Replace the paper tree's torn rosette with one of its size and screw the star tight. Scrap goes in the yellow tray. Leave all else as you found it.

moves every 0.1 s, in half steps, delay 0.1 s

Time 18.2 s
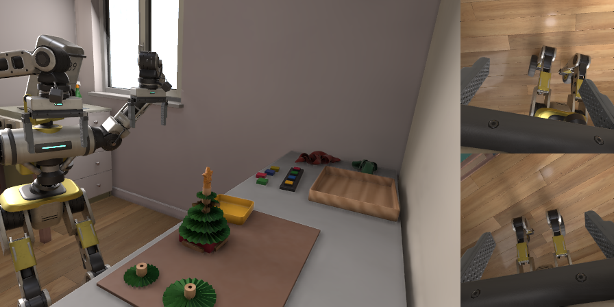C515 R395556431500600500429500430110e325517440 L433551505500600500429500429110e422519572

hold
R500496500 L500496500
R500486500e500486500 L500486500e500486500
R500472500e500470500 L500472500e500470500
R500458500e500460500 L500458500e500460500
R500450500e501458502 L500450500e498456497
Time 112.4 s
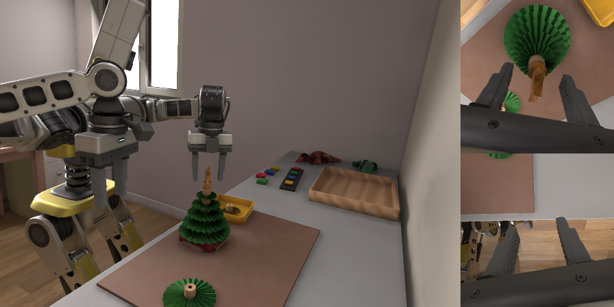C515 R449562376500600500471500404046e383529357 L491571436500600500598500521057e487530507

L500500500500458500500
L500500500500430500500
L500500500500406500500e499492506
L500500500500394500500
L500500500500390500500
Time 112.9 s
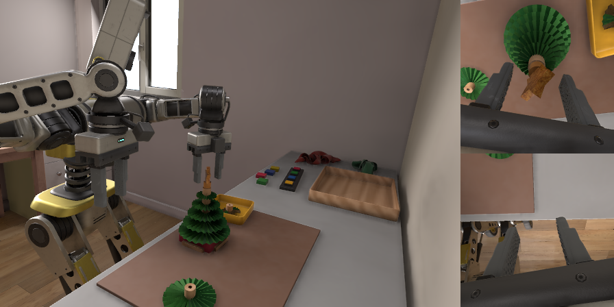C515 R449562376500600500471500404046e383529357 L491571436500600500563500578057e486529507

L500500500500388500500
L500500500500388500500e499492498
L500500500500388500500
L500500500500388500500
L500500500500388500500e498492501
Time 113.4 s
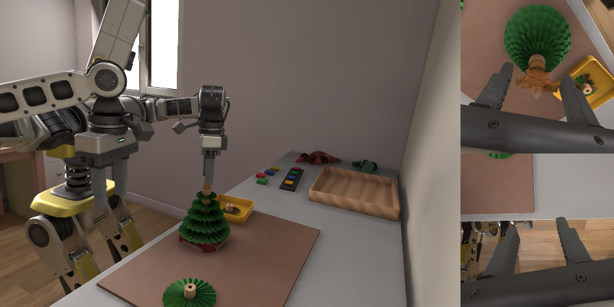C515 R449562376500600500471500404046e383529357 L491572436500600500475500597057e486528507

L500500500500388500500
L501498502500388500500
L500500500500388500500e498490501
L500500500500388500500
L500500500498388501500
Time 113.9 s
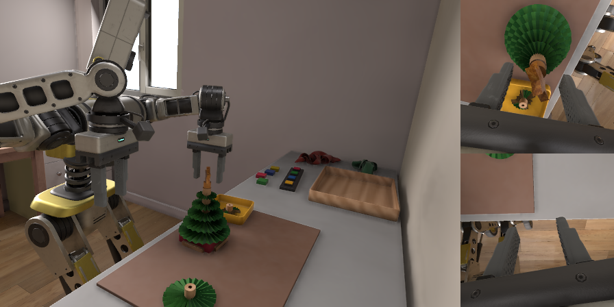C515 R449562376500600500471500404046e383529357 L491571436501600500402501519057e486526508

L500500500498388501500e500494503
L500500500500388500500
L500500500501388502500e496486501
L500500500500388500500
L500500500500388500500
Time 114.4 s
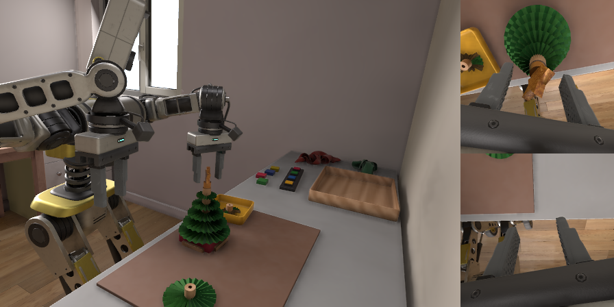C515 R449562376500600500471500404046e383529357 L491571436500600500434500425057e485523508

L500500500500388500500
L500500500500388500500e497486502
L500500500500388500500
L500500500498388501500
L500500500498388501500e497488502
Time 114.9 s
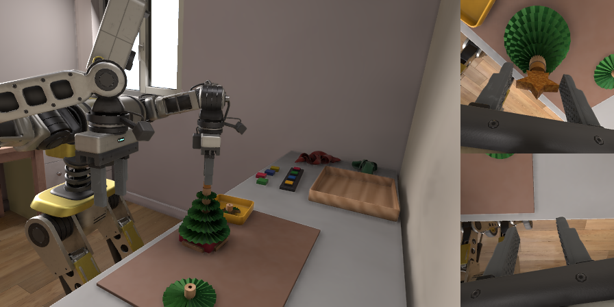C515 R449562376500600500471500404046e383529357 L491572436500600500531500405057e485521508

L500500500500388500500
L500500500500388500500
L500500500500398500500e494484499
L500500500500416500500
L499498498500444500500
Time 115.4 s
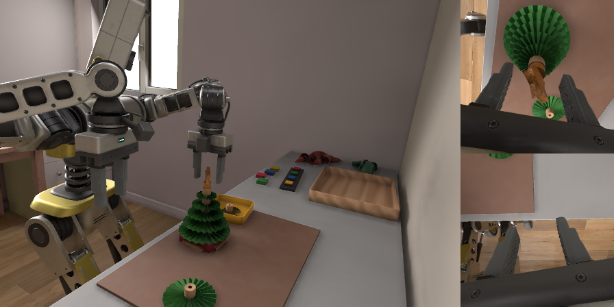C515 R449562376500600500471500404046e383529357 L491571436500600500595500469057e483517508

L500500500500474500500
hold
hold
L500500500500500500460
L500500500500500500460
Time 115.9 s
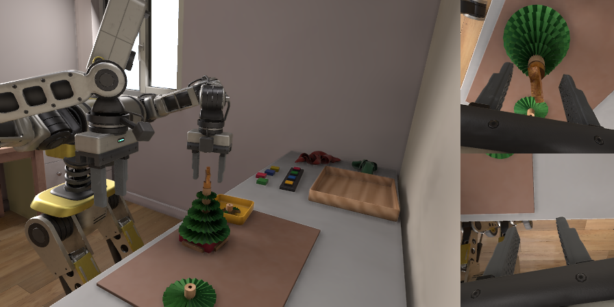C515 R449562376500600500471500404046e383529357 L491571436500600500598500480057e483517508

L500500500500500500460
L500500500500500500486
hold
hold
hold
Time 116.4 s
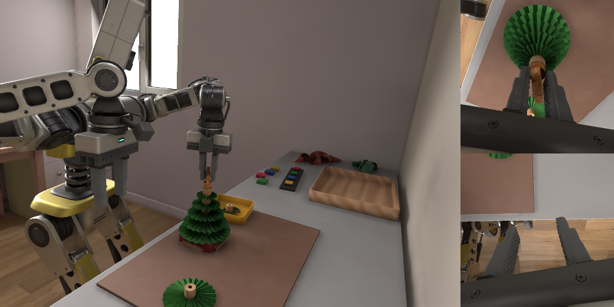C515 R449562376500600500471500404046e383529357 L491571436500600500598500481009e483517508

L500500500
hold
hold
L500500500500536500500
L500500500500574500500
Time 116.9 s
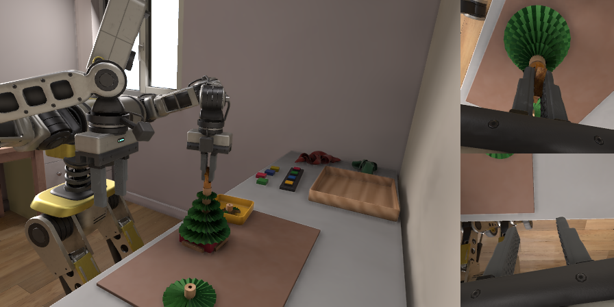C515 R449562376500600500471500404046e383529357 L491571436500600500596500471009e484517508

L500500500500596500500e503510500
L500500500500604500500
L500500500500608500500
L500500500500610500500e504510499
L500500500500610500500
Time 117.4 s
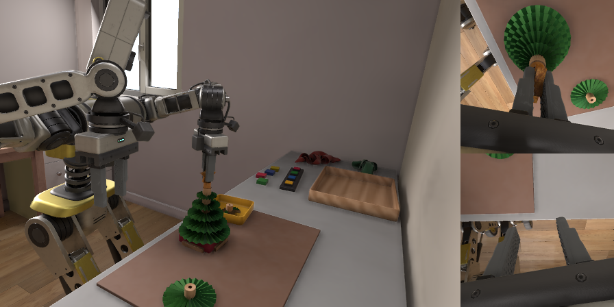C515 R449562376500600500471500404046e383529357 L491571436500600500542500409009e484520508

L500500500500608500500
L500500500500608500500
L500500500500610500500e501508502
L500500500500610500500
L500500500500610500500
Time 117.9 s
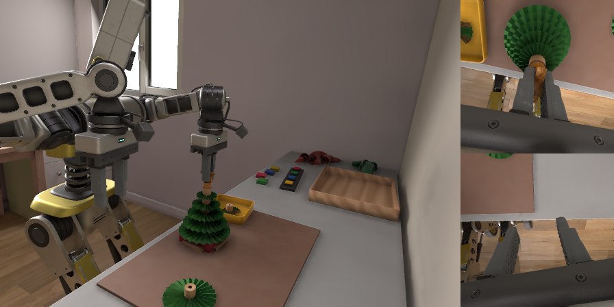C515 R449562376500600500471500404046e383529357 L491571436500600500445500416009e485523508

L500500500500608500500e502508499
L498500501500608500500
L498500501500610500500
L500500500500610500500e501506502
L500502500500610500500
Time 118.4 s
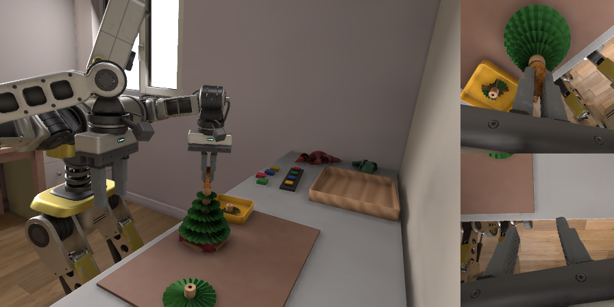C515 R449562376500600500471500404046e383529357 L491571436500600500400500502009e486526508

L500500500500610500500
L500500500500608500500
L501500502500608500500e501504502
L500502500500610500500
L500502500500610500500
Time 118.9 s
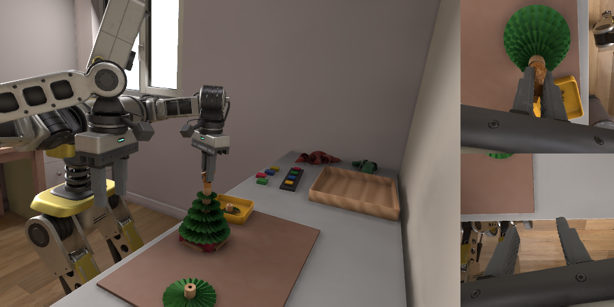C515 R449562376500600500471500404046e383529357 L490572436500600500457500590009e486528508

L500502500500610500500e500504500
L500502500500610500500
L501500502500608500500
L501500502500608500500
L500500500500610500500e500502500
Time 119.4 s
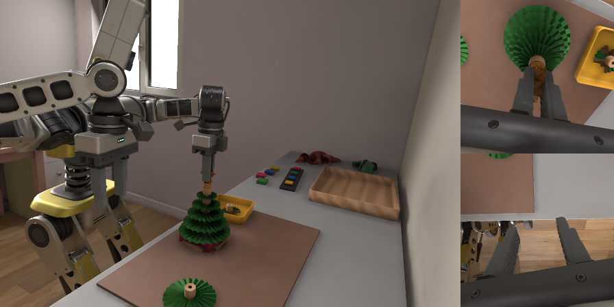C515 R449562376500600500471500404046e383529357 L490572436500600500553500585009e487530507

L500500500500608500500
L500500500500598500500
L500500500500582500500
L500500500500550500500
hold
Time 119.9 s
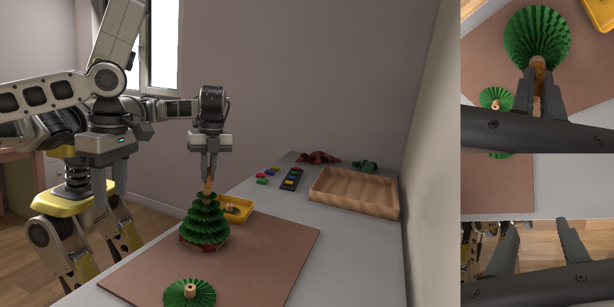C515 R449562376500600500471500404046e383529357 L490572436500600500597500522009e487531507

hold
hold
L500500500500500500540
L500500500500500500540
L500500500500500500532
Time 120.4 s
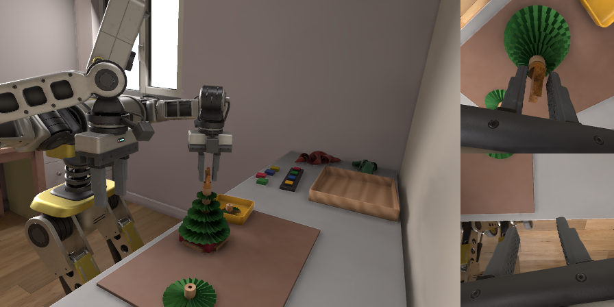C515 R449562376500600500471500404046e383529357 L491572436500600500598500521049e487531507

hold
hold
hold
hold
hold
L500500500500486500500e500492503
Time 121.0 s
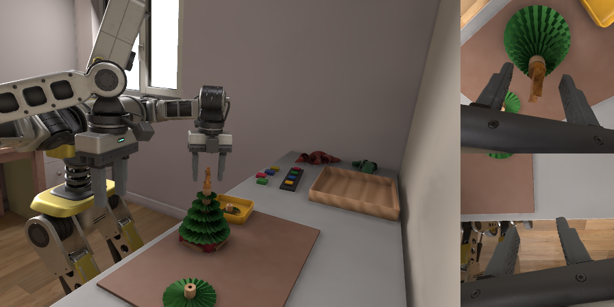C515 R449562376500600500471500404046e383529357 L491572436500600500598500521057e487531507

L500500500500462500500
L500500500500436500500
L500500500500414500500
L500500500500402500500
L500500500500398500500e499492498
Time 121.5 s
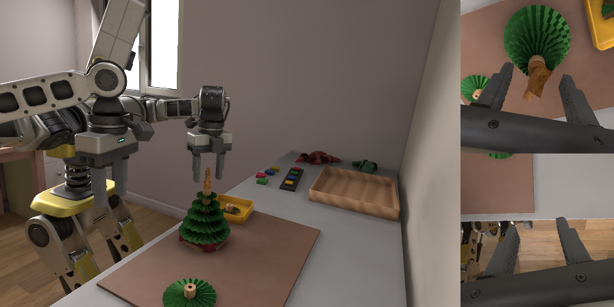C515 R449562376500600500471500404046e383529357 L491572436500600500580500561057e487530507

L500500500500398500500
L500500500500398500500
L500500500500398500500e500496503
L500500500500398500500
L500500500500398500500e498490501
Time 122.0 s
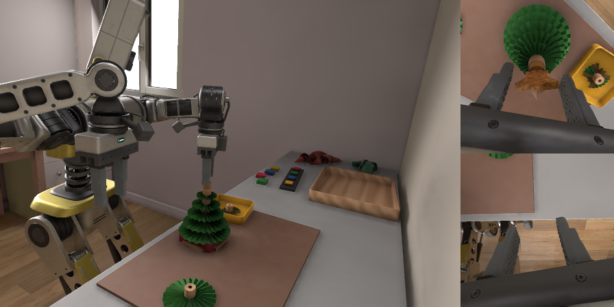C515 R449562376500600500471500404046e383529357 L490572436500600500498500600057e486529507

L500502500500398500500
L500500500500396500500
L500500500500396500500e498492501
L500500500500406500500
L500500500498424501500
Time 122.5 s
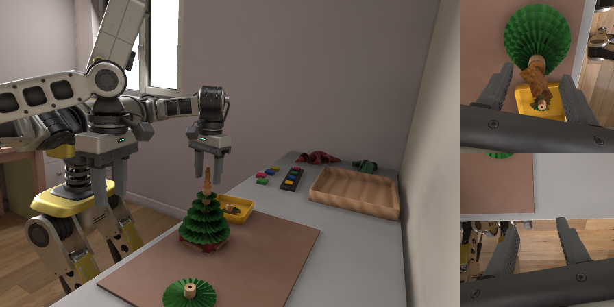C515 R449562376500600500471500404046e383529357 L491572436501600500413501549057e486527508

L500500500498448501500
L500500500500476500500
hold
hold
L500500500500500500460
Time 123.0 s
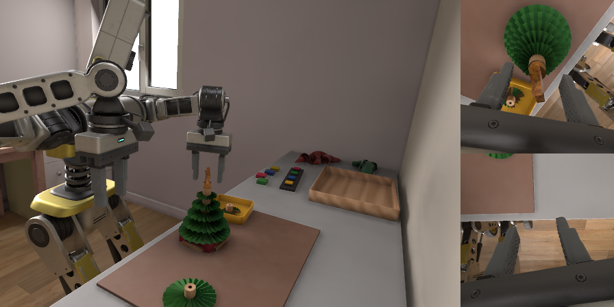C515 R449562376500600500471500404046e383529357 L490572436500600500402501519057e486527508

L500500500500500500460
L500500500500500500468
hold
L500500500500502500497
hold
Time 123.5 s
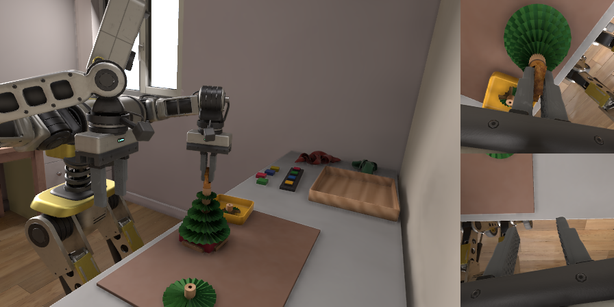C515 R449562376500600500471500404046e383529357 L490572436500600500402500519009e486527508

hold
hold
L500500500500538500500
L502500499500574500500e500500500
L500500500500586500500
L500500500500580500500
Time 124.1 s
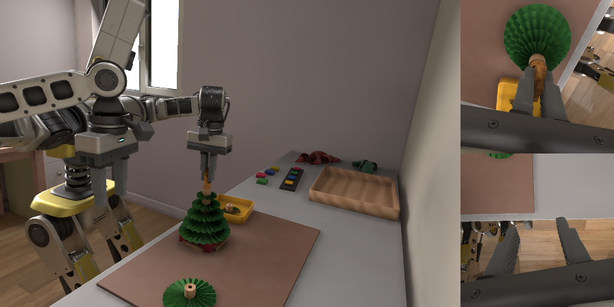C515 R449562376500600500471500404046e383529357 L491572436500600500414500550009e486527508

L500500500500552500500
hold
L500500500500506500500
hold
hold
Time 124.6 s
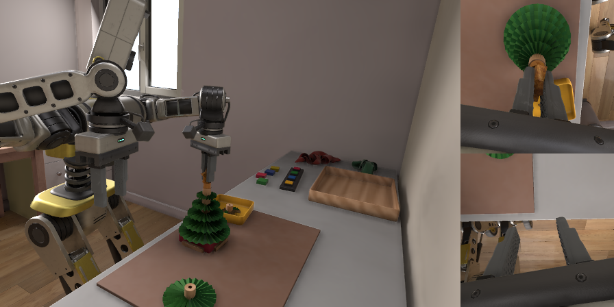C515 R449562376500600500471500404046e383529357 L491572436500600500432500573009e486528508

L500500500500532500500
L500500500500560500500
L500500500500570500500
L498500501500566500500e500498500
L498500501500542500500
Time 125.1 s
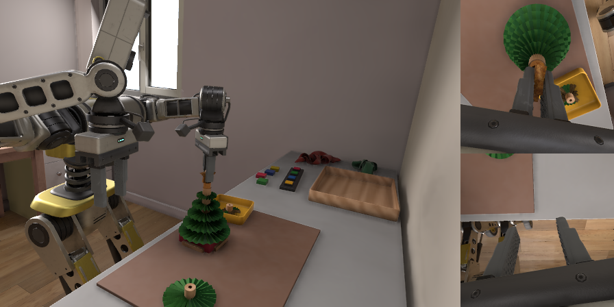C515 R449562376500600500471500404046e383529357 L491572436500600500469500595010e486529507

L498500501500518500500
hold
hold
L497500500500506500540
L497500500500506500540
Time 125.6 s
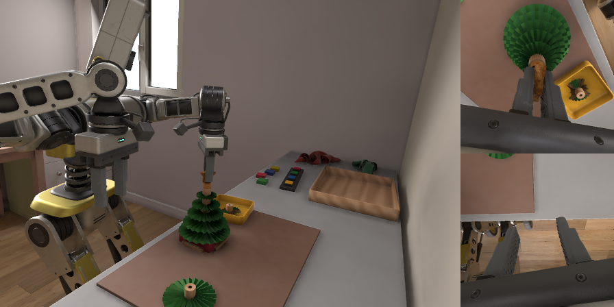C515 R449562376500600500471500404046e383529357 L490572436500600500475500597029e486528508

L500500500500504500528
hold
hold
hold
L500494500
L500486500
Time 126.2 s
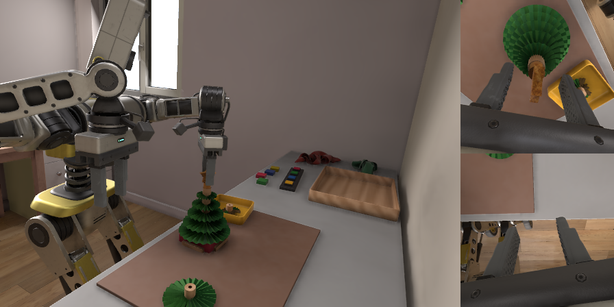C515 R449562376500600500471500404046e383529357 L490572436500600500477500597057e486528508

L500468500
L500448500
L498436504
L494430515e491458507
L489438531e495448529
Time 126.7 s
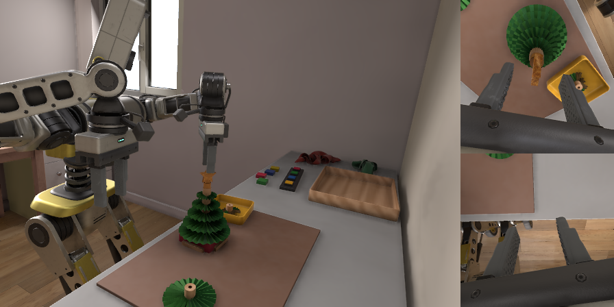C515 R449562376500600500471500404046e383529357 L490562437500600500477500597057e485523507

L483454549e504454550
L479474555e506462556
L480488549e505474552
L484494535
L490496523
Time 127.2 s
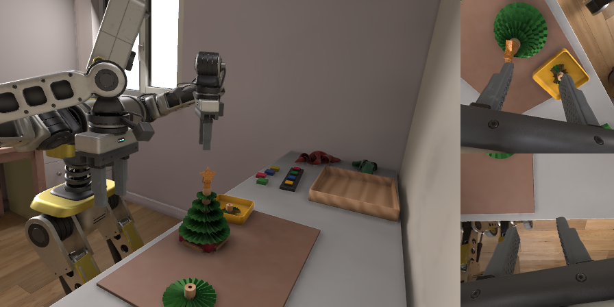C515 R449562376500600500471500404046e383529357 L485551449500600500477500597057e485512520

L496498511
L498500504
hold
hold
hold
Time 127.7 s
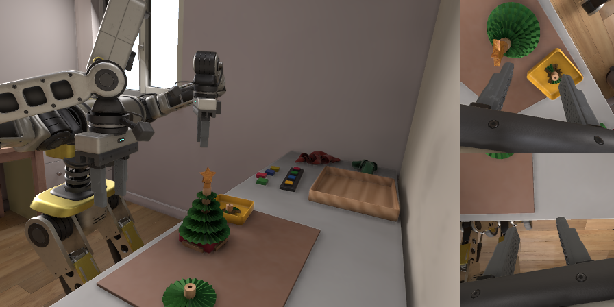C515 R449562376500600500471500404046e383529357 L484550451500600500477500597057e486512522

hold
hold
hold
hold
hold
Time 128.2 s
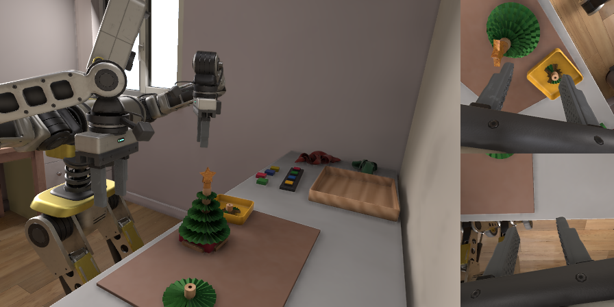C515 R449562376500600500471500404046e383529357 L484551451500600500477500597057e486512521

hold
hold
hold
hold
hold
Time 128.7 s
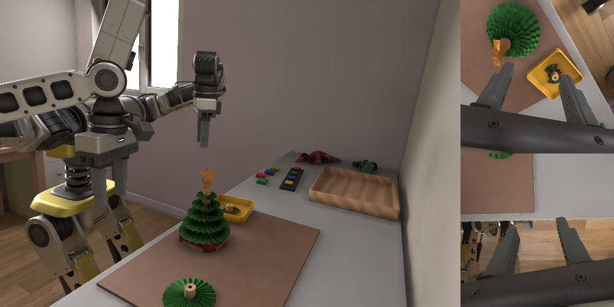C515 R449562376500600500471500404046e383529357 L484551451500600500477500597057e486512521

done
